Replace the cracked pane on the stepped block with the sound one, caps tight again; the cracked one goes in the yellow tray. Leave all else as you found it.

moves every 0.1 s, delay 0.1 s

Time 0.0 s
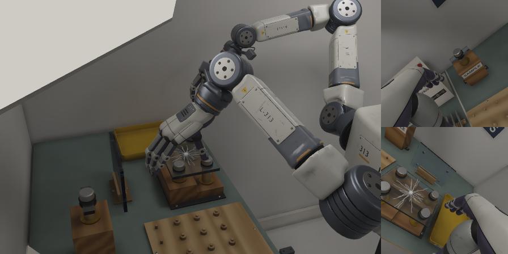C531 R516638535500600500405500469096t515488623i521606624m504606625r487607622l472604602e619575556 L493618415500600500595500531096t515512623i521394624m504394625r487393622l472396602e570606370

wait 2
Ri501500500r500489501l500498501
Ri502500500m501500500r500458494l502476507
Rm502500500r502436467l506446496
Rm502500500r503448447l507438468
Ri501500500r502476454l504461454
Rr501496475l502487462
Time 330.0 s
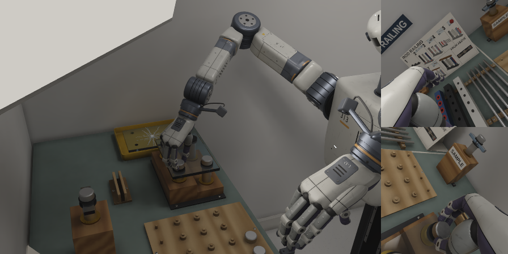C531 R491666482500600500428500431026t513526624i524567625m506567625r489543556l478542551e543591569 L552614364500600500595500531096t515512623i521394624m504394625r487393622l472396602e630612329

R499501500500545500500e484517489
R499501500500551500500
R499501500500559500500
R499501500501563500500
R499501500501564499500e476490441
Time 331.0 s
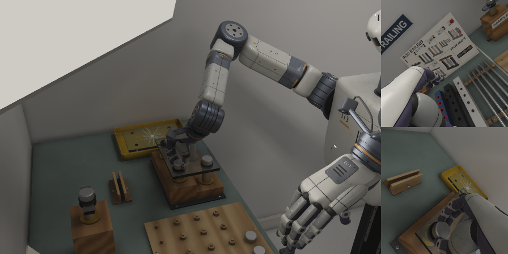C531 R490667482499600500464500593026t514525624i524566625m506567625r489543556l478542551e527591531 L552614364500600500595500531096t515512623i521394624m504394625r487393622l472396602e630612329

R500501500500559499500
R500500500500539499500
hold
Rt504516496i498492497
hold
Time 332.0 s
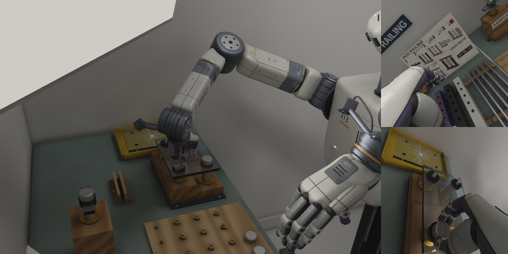C531 R490667482500600500513500599029t514524624i524568625m506568625r489543556l478542551e525595525 L552614364500600500595500531096t515512623i521394624m504394625r487393622l472396602e630612329

R501499500500444500500t500492500i500508500m500509500r500499502l500499501
R501499500500439500500t501493500r500499504l501497503e510486533
R500499500500438500500t501496500m501505500r501497505l501498505
R500500500500438500500t501500500m501501500r500499506l501499503e514493546
R500500500500438500500r500500504l500500502
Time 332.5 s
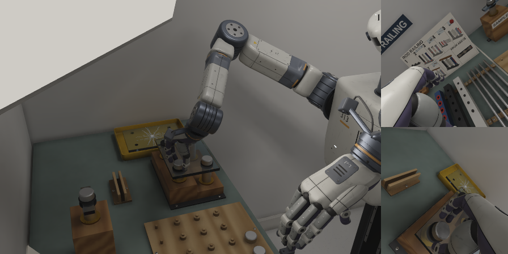C531 R490667482500600500425500566044t514517624i524576625m506577625r490540561l479539555e529590541 L552614364500600500595500531096t515512623i521394624m504394625r487393622l472396602e630612329

R501500500500437500500m500499500r500501503l500500502
R501500500500437500500r500500502e519525563
R500500501500437500500r500500502
R499501501499442500500l501500502
R499500501499448500500r500500501e518517535
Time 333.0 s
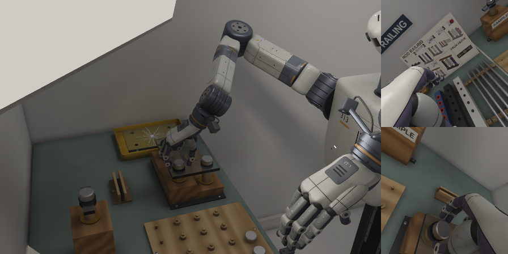C531 R491667482500600501405500470043t515518624i524576625m506576625r490541565l478539558e538599567 L552614364500600500595500531096t515512623i521394624m504394625r487393622l472396602e630613329

R499500500499453499500
R499500500500456500500l500500501
R498500500499458500500e502520510
R499500501499459500500e498527507
R499500501499459500500
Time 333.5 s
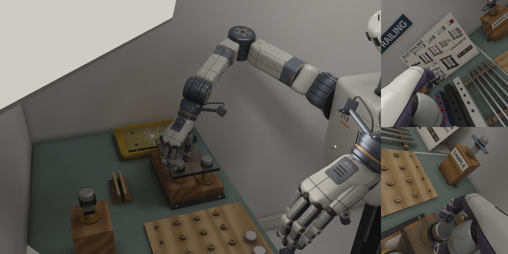C531 R491666482500600500455500411043t515518624i524576625m506576625r490540566l479539559e541607575 L552614364500600500595500531096t515512623i521394624m504394625r487393622l472396602e630612329

R500500501500457500500
R500500500500454500500
R500500499500449500500
R500501499500442500500e474511465
R500501499500438500500
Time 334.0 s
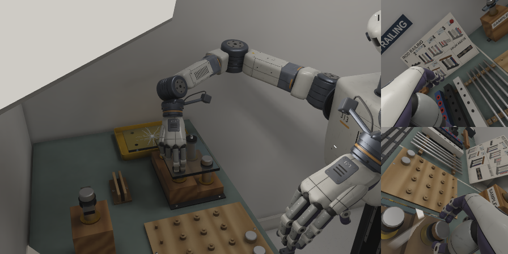C531 R491667482500600500526500403043t515518624i524576625m506576625r490540566l479539559e533615566 L552614364500600500595500531096t515512623i521394624m504394625r487393622l472396602e630612329

R500500499500436500500e472503448
R500500500500437500500
R500500500501437501500e479497444
R500500500501437501500
R500500500501437501500t500505500i500496500m500495500e487491448
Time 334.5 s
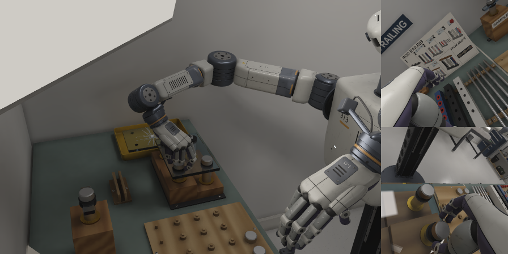C531 R491667482500600499597500474043t515518624i524576625m506576625r490540566l479539559e522616542 L552614364500600500595500531096t515512623i521394624m504394625r487393622l472396602e630612329

R500500500501437500500t500502500i500497500m500498500e494481455
R499500500502440501500t501507499i499497500m500497499r500500499l500500499e499469461
R499499501502458501500t500505500i500496500m500495500r500500501l501500500
R499499501502480501500i500496500
R499500502t500499500i500496500r500500501l500500501
